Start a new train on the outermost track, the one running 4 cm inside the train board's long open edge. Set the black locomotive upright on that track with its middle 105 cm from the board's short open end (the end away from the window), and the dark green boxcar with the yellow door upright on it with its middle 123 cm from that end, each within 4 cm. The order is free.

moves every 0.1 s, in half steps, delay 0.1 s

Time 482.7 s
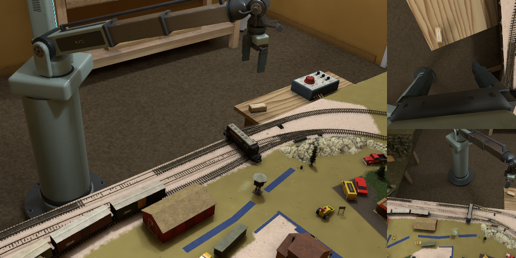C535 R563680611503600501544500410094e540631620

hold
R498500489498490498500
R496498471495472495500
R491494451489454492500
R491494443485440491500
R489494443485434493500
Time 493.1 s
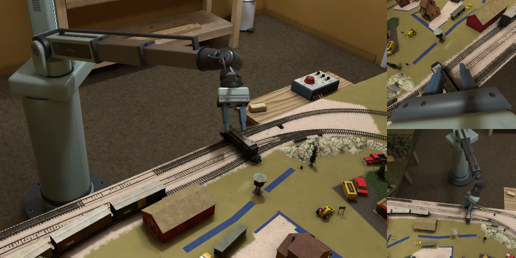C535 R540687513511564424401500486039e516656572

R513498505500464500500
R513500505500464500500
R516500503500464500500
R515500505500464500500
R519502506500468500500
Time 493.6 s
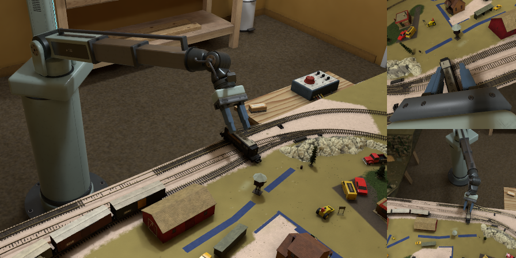C535 R544686514534564431410500456039e507656570

R519502506502474500500
R514500503
R504500501500494500500
hold
hold
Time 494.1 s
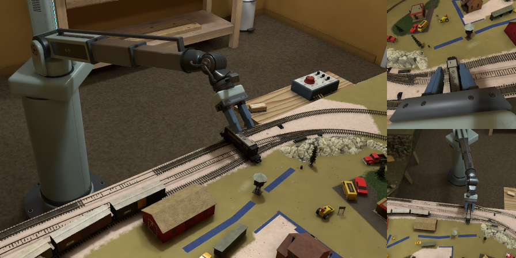C535 R547687515544564437418500442039e504656567

R500512500504502503500
R500524498505502503500
R500534498505502503500
R498536500
R500532500
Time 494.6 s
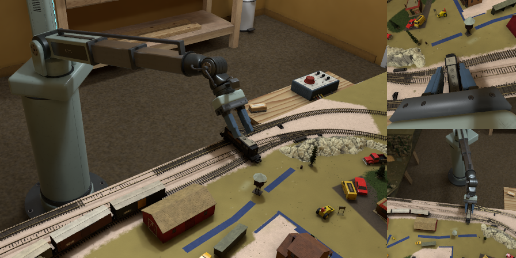C535 R547692515542567439418500443039e505658567

R500524500
hold
hold
R500500500
R500500500500500500482
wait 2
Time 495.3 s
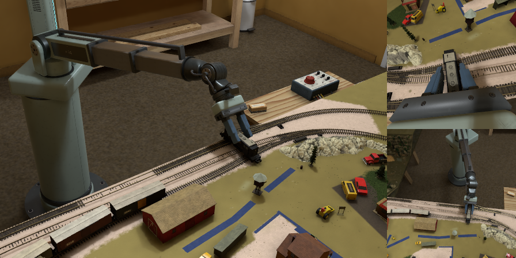C535 R547696515542567439418500443039e505663567

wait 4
R500500500500500500493
hold
hold
R500488500498500498500
R498476500495502495500
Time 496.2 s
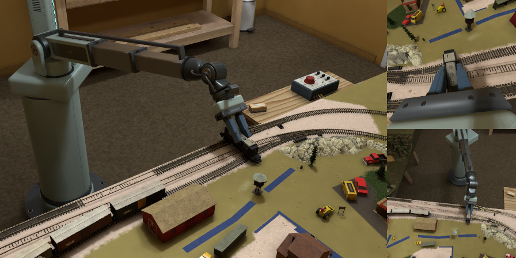C535 R547696515542567439418500443027e504663567

R489470496495510495500
R479474494498520498500
R473482493500528500500
R473488493500534500500
R475494493498538500500
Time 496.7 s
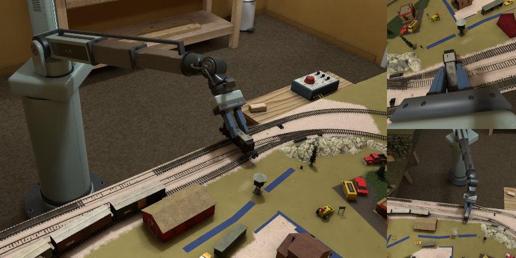C535 R544690514536565433411501454027e505659569

R477496493498538500500
R480498496500538500500
R480496496500538500500
R480498496500538500500
R480498496500538500500
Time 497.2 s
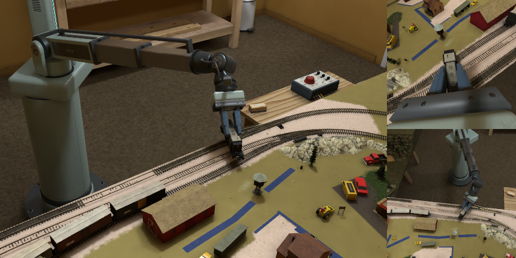C535 R538690512512564424401501485027e512658571

R480500496500538500500
R482498498500538500500
R482500498500538500500
R482498500500538500500
R480500500500538500500
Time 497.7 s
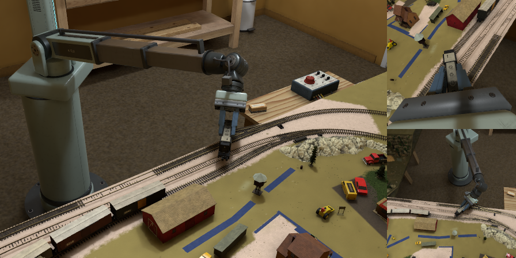C535 R533690512486564425402501519027e522658570

R480498500500538500500
R480500498500538500500
R482498500500538500500
R482500500500536502500
R480498500500538502500
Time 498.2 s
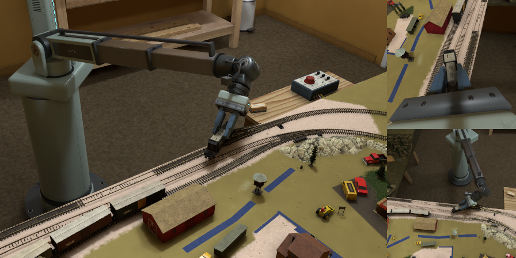C535 R528690511462565434414501551027e530658564

R478500500500538500500
R477500502500538500500
R473506501500534500500
R470510498500528500500
R476518497500518500500
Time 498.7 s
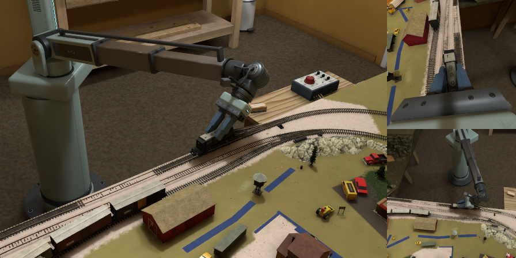C535 R521691511441565451437501577027e535659554

R486522499
R494518499
hold
hold
R500498500
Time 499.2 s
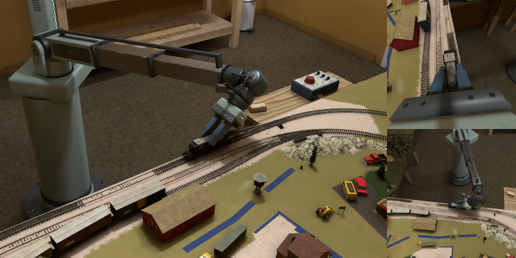C535 R518695511439565454441501581027e534662553

hold
R498502500
R498506500
R498506502
R497502505
R495500507
R496498507
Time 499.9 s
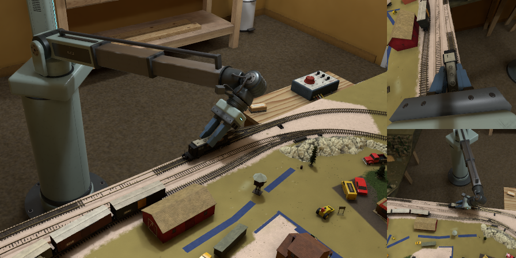C535 R518696511439565454441501581027e534663553

hold
R500496502
R498492500
R500490500
R500494502
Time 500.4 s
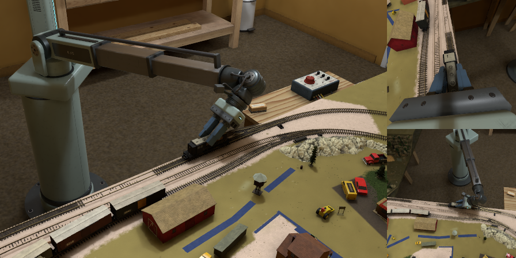C535 R517695512439565454441501581027e533663554

R499498504498500500500
R495502505491500494500
R495504507484500489500
R495502507485500491500
R499500504495500497500
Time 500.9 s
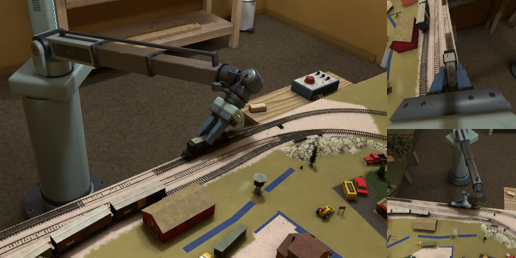C535 R517695513441564451441508580027e531663557

R502500498509500506500
R505500495518500514500
R503500495514500511500
hold
hold
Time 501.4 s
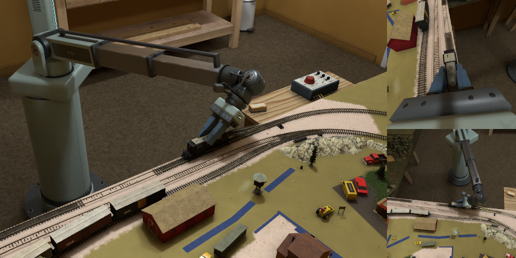C535 R517696513439565455441501581027e533663554

hold
hold
R500500500500500500512
hold
hold
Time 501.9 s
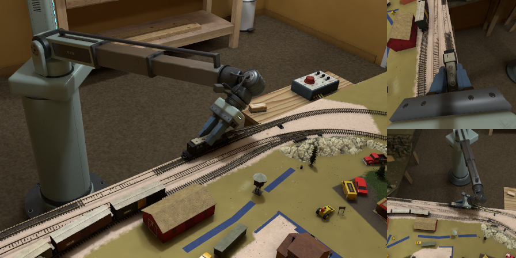C535 R517696513439565455441501581027e533663554

hold
hold
hold
R500498500
R500484500
R498466500
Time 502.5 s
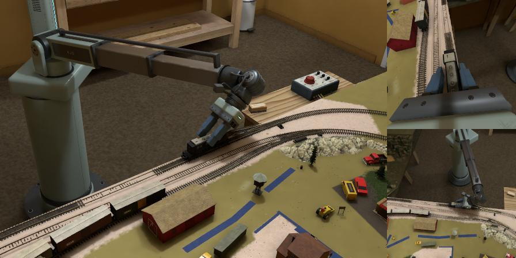C535 R517695513439565455441501581039e533663554

R494454491
R486452479500500500503
R468460457
R453474438500500500504
R443490419
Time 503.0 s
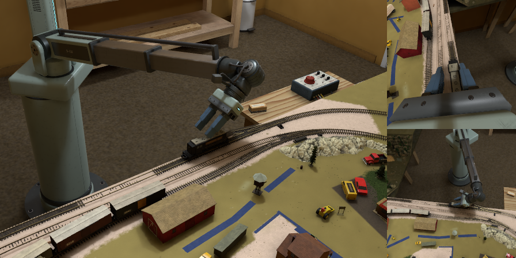C535 R514685508439565455441501581042e530654550

R439498415500498502500
R437502414
R434502411498498502503
R437502414
R439504415
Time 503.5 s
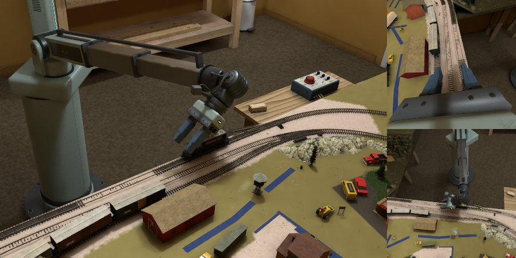C535 R498684487439564454440501580046e516653531

R438504412500500502500
R436502412
R437502414500498502500
R436502414
R443502419
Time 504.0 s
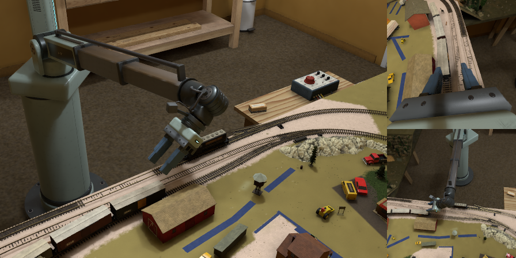C535 R482685465438563453440500580046e503654510

R449500429
R460500443
R471502462
R485500481
R493500493
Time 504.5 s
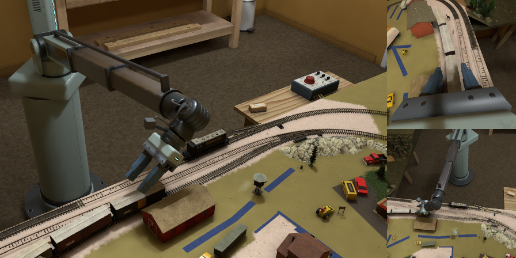C535 R470686448438563453440500580046e492655494

hold
hold
hold
R504512503
R507526505500502500500
R505538505
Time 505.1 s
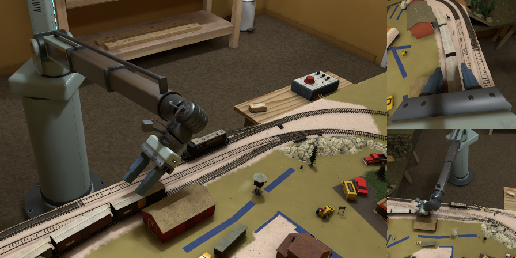C535 R471687448438563453440500580046e492655495

R502540502
R500536500
R500528500
R500514500
hold
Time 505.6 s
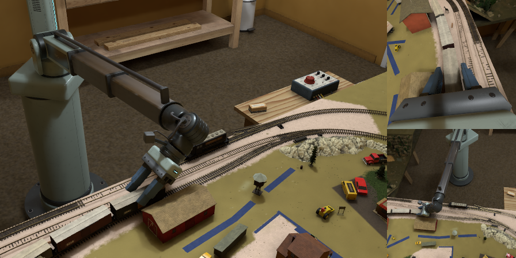C535 R471696448438563454440500580046e493663495

hold
R500500500500500500484
hold
hold
hold
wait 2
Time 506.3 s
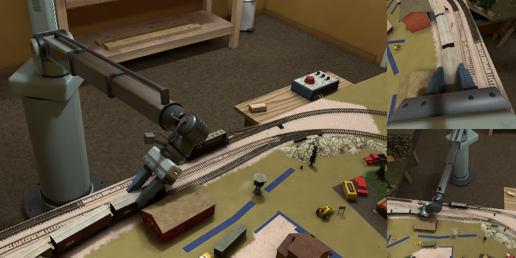C535 R471696448438563454440500580035e493664495

hold
R500500500500500500494
hold
hold
hold
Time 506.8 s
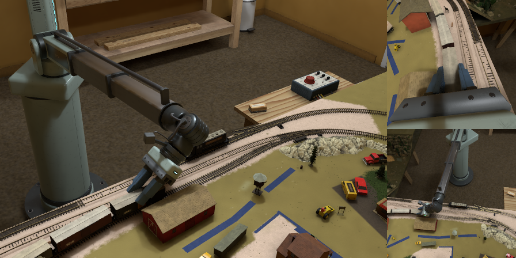C535 R471696448438563453440500580034e493664495

R500486500
R500474502
R500468508
R504472519
R512478543
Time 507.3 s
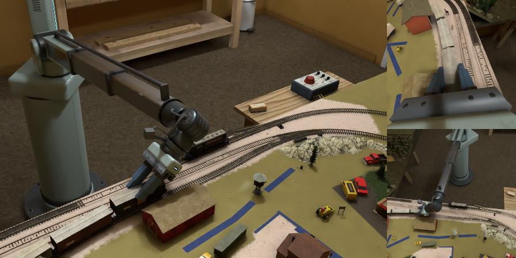C535 R471692449438563454440500580034e493660496

R519486569
R523494592
R526498607
R524502605
R524506594
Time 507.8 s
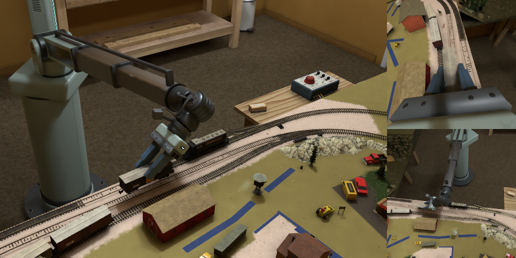C535 R476689470438563453440500580034e497658518

R518512575
R514518552
R508526530
R504528513
R502520502
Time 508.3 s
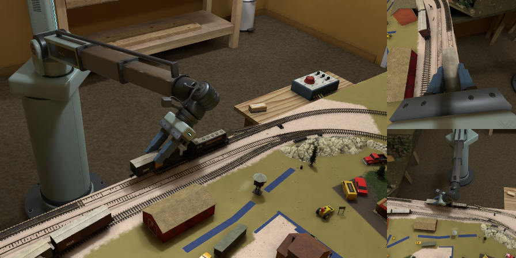C535 R480693485438563453440500580034e499662530

hold
hold
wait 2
R498502500498500498500
R497504504491502492500
R495504507484500489500
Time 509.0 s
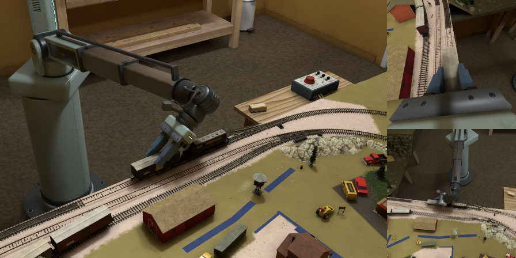C535 R480695485438563453440502580034e498664531

R496502507487500491500
R497500504
R503500496509500506500
R503502495518500512500
R503502495
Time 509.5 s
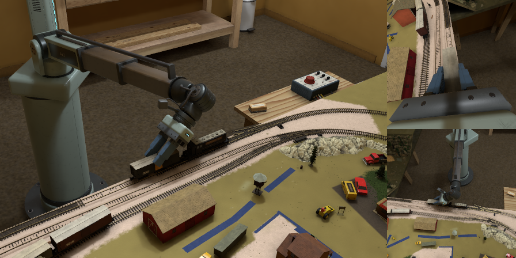C535 R479696486441563450441508580034e497664533

R500502498505500503500
R500500500502500500500
hold
hold
hold
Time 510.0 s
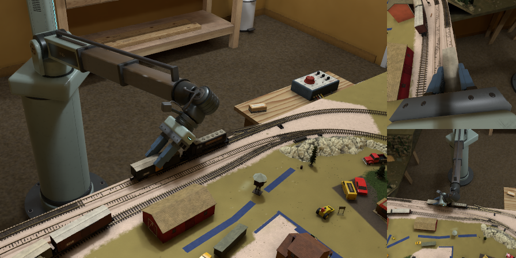C535 R480696485438563454441500581034e499664530

hold
hold
hold
R500502500500500500513
hold
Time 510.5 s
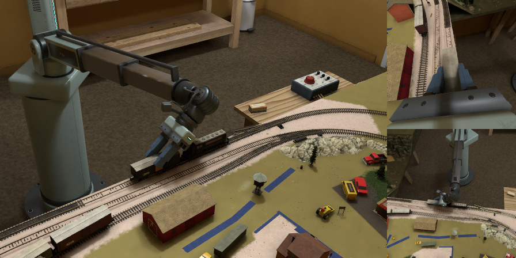C535 R480696485438563454441500581034e499664530

hold
hold
hold
hold
R500496500
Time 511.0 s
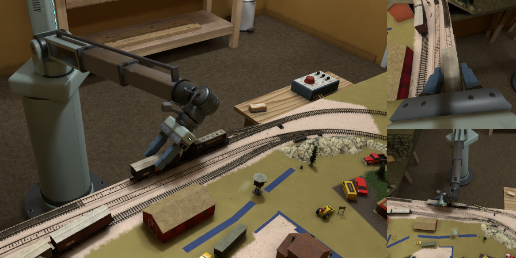C535 R480696485438563454441500581047e499664530

R500484500
R500468500
R503454505
R508448510
R518446524
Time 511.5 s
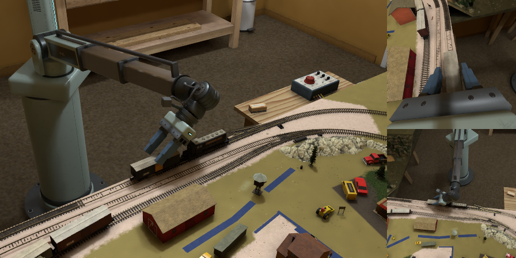C535 R480689485438563454441500581047e500656531

R528454536500500500509
R540458553
R549460563500500500517
R555462570
R557464572500500500523
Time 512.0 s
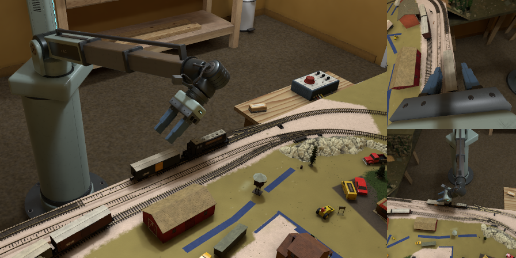C535 R489678497438563454441500580050e509647543

R552468567
R545470560
R536478546
R524486531
R513494515
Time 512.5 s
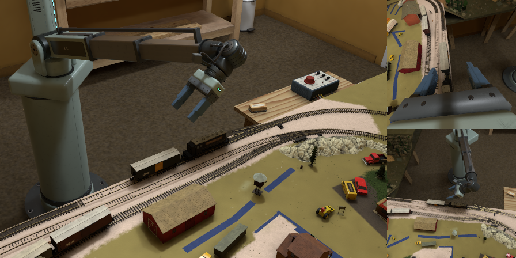C535 R500670512438563454441500580070e518641554

hold
hold
R500500500
hold
hold
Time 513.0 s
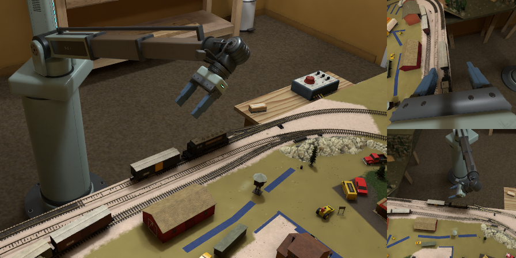C535 R502670514438563454441500580070e519640556

hold
hold
hold
hold
hold
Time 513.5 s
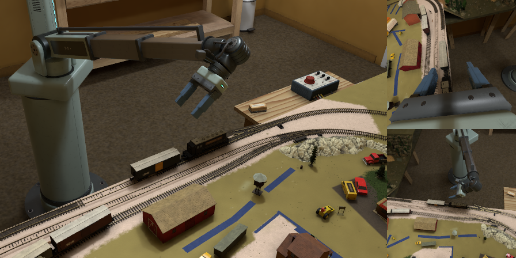C535 R502670514438563454441500580070e519640556

done
